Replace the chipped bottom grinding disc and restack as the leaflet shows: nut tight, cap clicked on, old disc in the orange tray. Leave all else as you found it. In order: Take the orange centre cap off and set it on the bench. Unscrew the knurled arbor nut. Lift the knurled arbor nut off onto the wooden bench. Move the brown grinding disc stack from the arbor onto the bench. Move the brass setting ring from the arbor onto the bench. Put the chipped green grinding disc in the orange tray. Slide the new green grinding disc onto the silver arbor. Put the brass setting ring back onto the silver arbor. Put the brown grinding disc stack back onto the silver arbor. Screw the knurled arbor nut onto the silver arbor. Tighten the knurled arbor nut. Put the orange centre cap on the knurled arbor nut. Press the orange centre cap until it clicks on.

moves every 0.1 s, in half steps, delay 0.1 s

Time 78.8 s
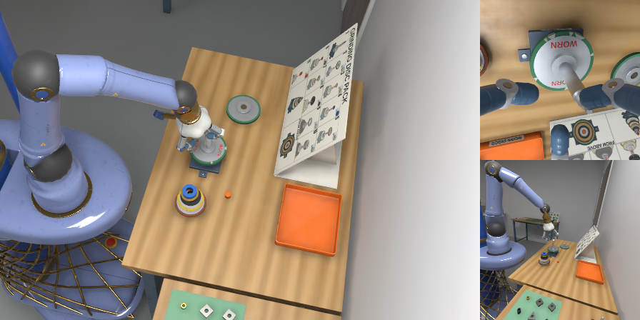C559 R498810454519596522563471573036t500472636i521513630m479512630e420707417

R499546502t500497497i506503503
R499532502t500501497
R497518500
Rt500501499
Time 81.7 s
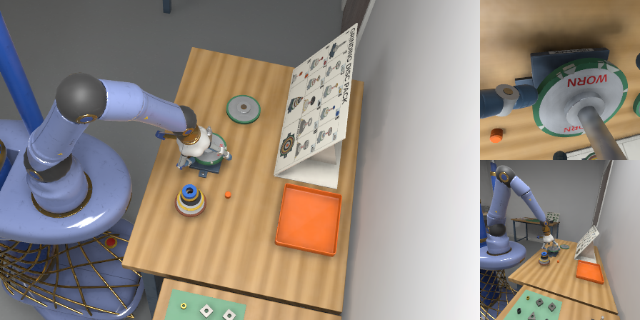C559 R498833455519596523562471573117t500470633i572542646m426543645e441713409

R507510508
R505504506
hold
R502500501
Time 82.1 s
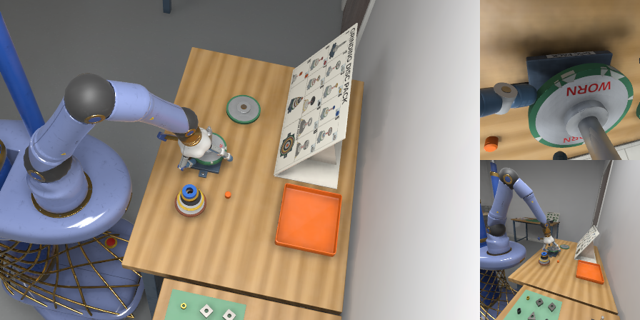C559 R499836456519596522562471573119t500469633i574543645m426543645e444715410

hold
R502500501i495497502m504497502
Ri491495502m508495502
Ri477487507m523487507
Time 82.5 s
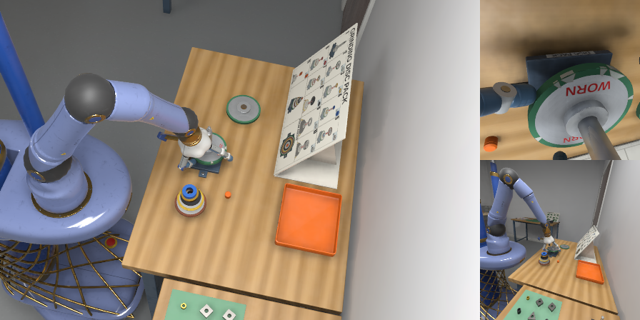C559 R499836456519596522562471573118t500468633i573543645m427542646e444715411

Ri477487506m523487506
Ri477487504m523487504
Ri477487502m523487503
Rm524488502
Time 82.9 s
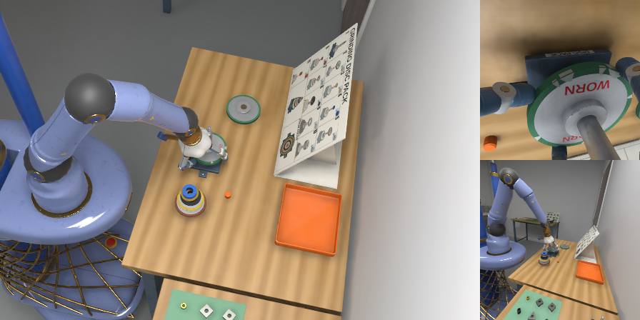C559 R499836456519596522562471573096t500467633i557532651m440533650e444715411

Rm523489502
Rm523490502
Ri478491501
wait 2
R498492499
R498482499
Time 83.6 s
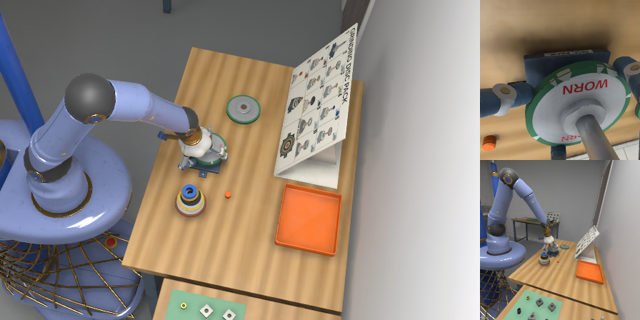C559 R499836456519596523562471573095t500466634i557531651m440532650e444715411

R498472499
R498468499
R498478499
hold
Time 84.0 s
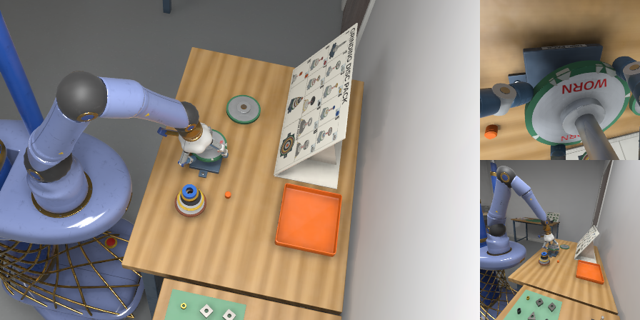C559 R499830456519596522562471573095t500466634i557530651m440532650e440713410

hold
R500474497
R500448497
R500428497
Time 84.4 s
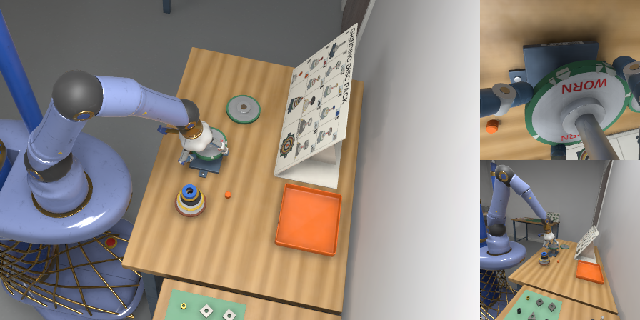C559 R500827456519596522562471573095t500466634i557530651m440532650e438712410

R500420497
R500416497
R502416497500502500500
R511422491
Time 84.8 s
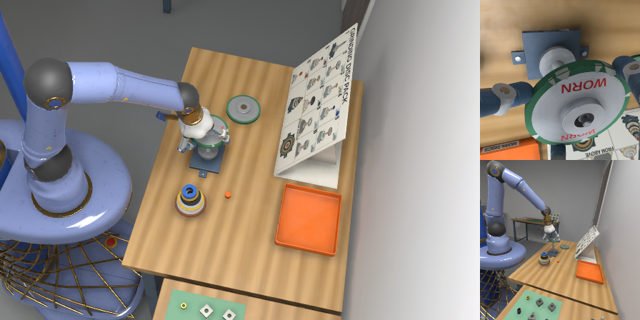C559 R499810456519596522562471573095t500465634i557529651m440532650e426708413

R525428483500504500500
R551454463502508501500
R576482444503510500500i478493501m523492502
R590502434501512498500
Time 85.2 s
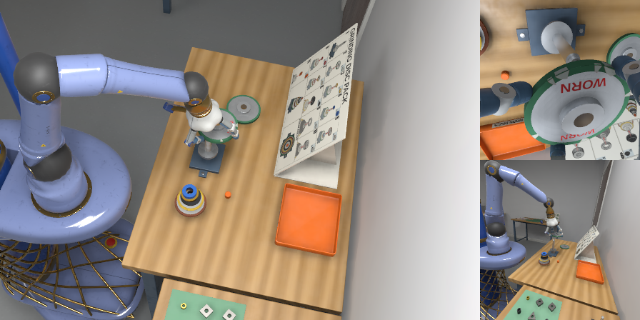C559 R507798450519596521565471570095t500465634i557529651m440531650e422707415

R589510436498512499500
R588520440498514499500
R588530440501516498500
R585536441500516497500
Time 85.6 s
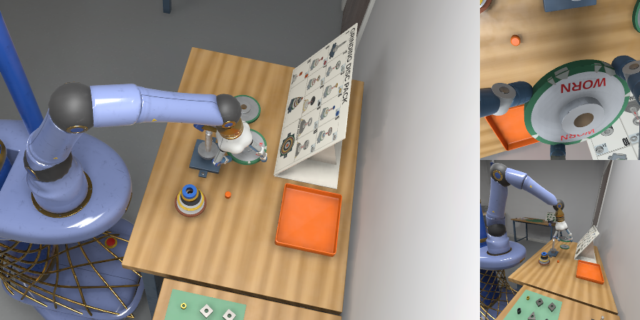C559 R526802437520596519572472564095t500465634i557529651m440531650e438713403

R584540442500516497500e566548467
R583544444500514497500
R584546442500514497500
R582544446500514497500
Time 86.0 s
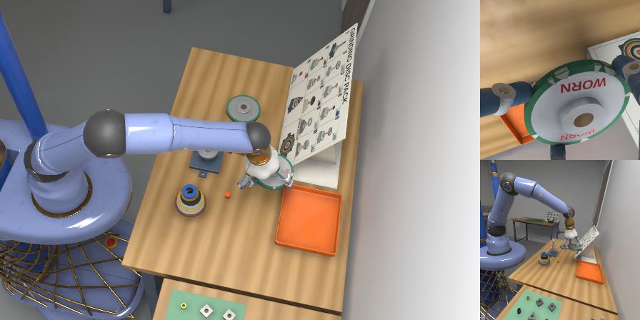C559 R547812423522596517579472555095t500465634i557529651m440531650e457727395

R582544446500516497500
R578544448500516497500
R571544453498516496500
R561546458
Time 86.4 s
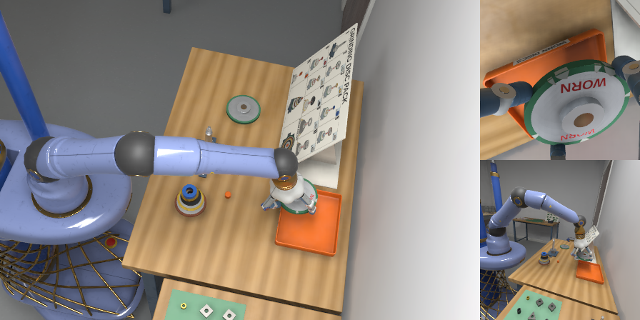C559 R561821413524596515584472547095t500465634i557529651m440531650e467737393

R550546465
R539542474
R527534483
R514518491
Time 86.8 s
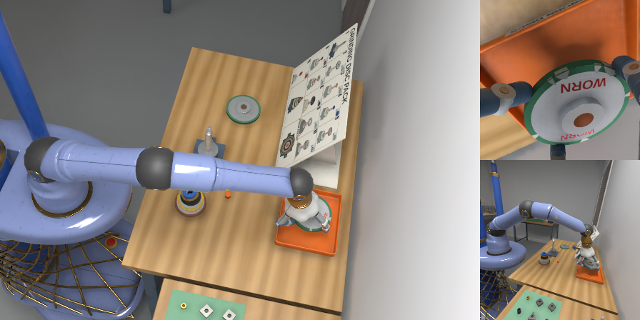C559 R571831406525596513585472544095t500465634i557529651m440531650e476750393

hold
R500496500
hold
R500500500501500498500
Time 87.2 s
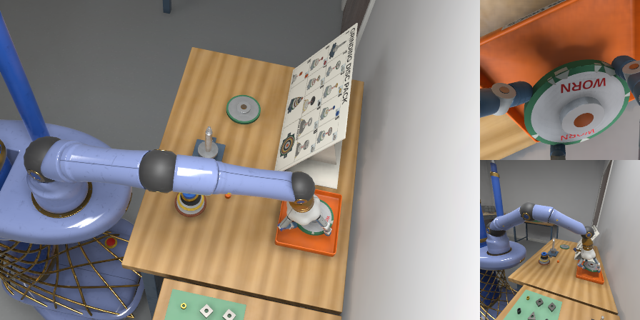C559 R572833405525596513585472544095t500465634i557529651m440531650e478753393

R500516500
R500532500
R500538500
R499536502
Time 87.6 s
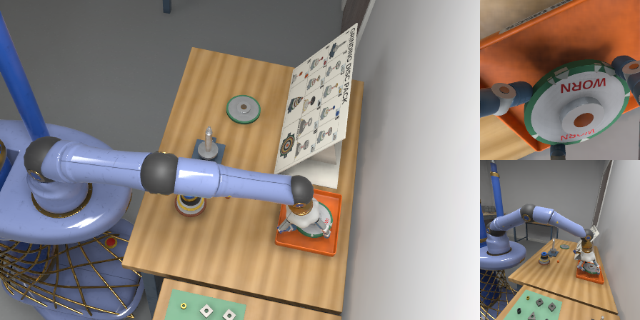C559 R573838405526596513585471544095t500465634i557529651m440531650e478755392

R499530502
R499522502
R498512499
R498502499
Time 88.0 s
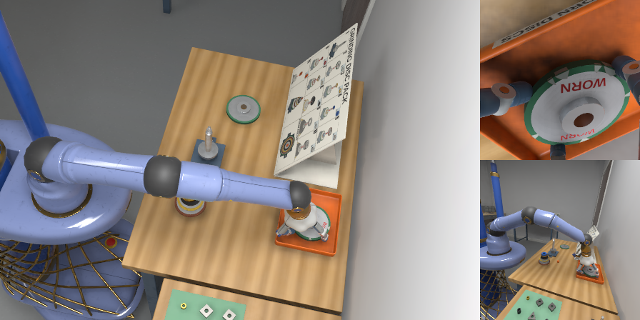C559 R573844405526596514585471544095t500465634i557529651m440531650e479758392

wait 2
Rt500501500i506503500m495503500
Rt500501500i505503501m497502501
Rt500499500
R500500500t500499500i507504499m494503499
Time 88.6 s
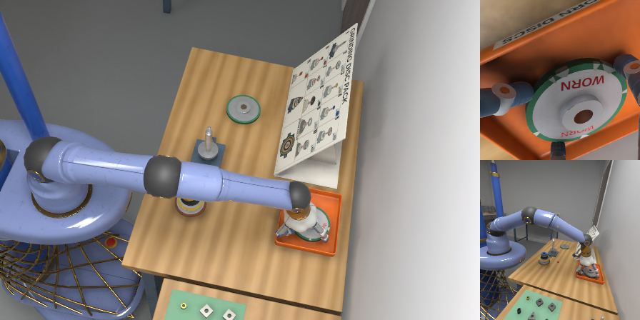C559 R573844405526596513585471544100t500466634i561531651m437533651e479758392

Ri507504498
Ri505504498m496503498
Rt500501500i502502498
Rm500501499
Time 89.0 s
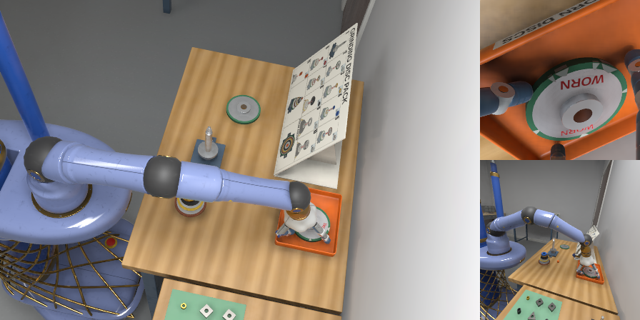C559 R573844405526596514585471544110t500465634i568535650m432536650e479758392

R500500500
hold
hold
R497484498t500496506i498502498m502501498
R494466498i493499498m507498498
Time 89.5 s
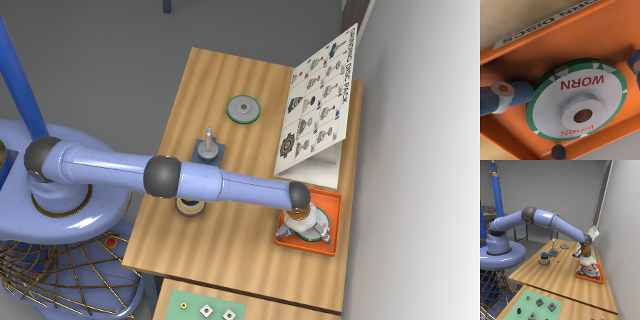C559 R573844405526596514585471544110t500465634i568536649m432537649e479758392

R494442498i493498498
R495422504i492496499m507497499
R481418523i491495499m508496499
R461424546i490495499m509495499
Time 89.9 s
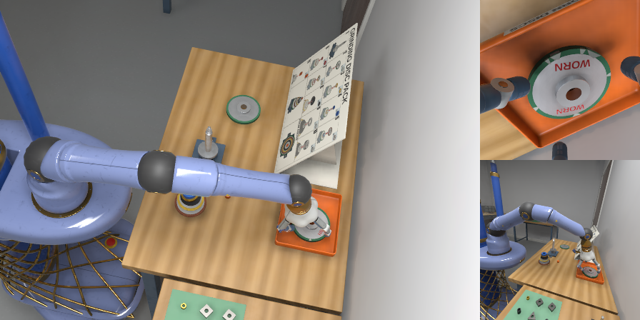C559 R571831405526596514585470544100t500461640i559533647m441534647e475748393

R446442564i490495500m509495500e458430514
R439458574i489494500m510494500
R435466579i489494500m510494500
R436470582t500500501i489494500m510494500
